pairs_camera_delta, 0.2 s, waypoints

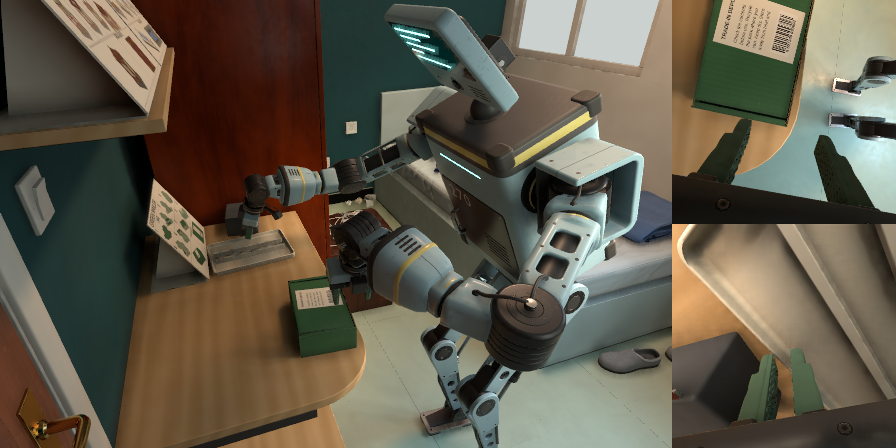R -301 33 1450, -25 69 68, -2 70 -71, 14. L 35 158 925, -4 66 75, 98 -13 16, 60. Base. Camera 1517, -3 -87 -49

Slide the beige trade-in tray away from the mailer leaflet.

R: position x=+0 y=+0 z=+0 grip=-14 | L: position x=+0 y=+0 z=+0 | base forward=+0 left=+0 turn_left=+0.0
